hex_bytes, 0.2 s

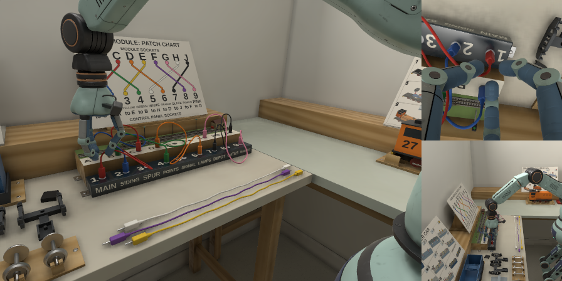R -253 222 538, -1 100 -2, -94 -2 -35, 21, tips 0 -19 146, 16 9 146, -16 9 146. Base. Camera 326, 1 33 94, 100 -4 0

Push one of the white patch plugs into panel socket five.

87A7C262877D84A8B6D8E80080080080080080080E7F6804800800800
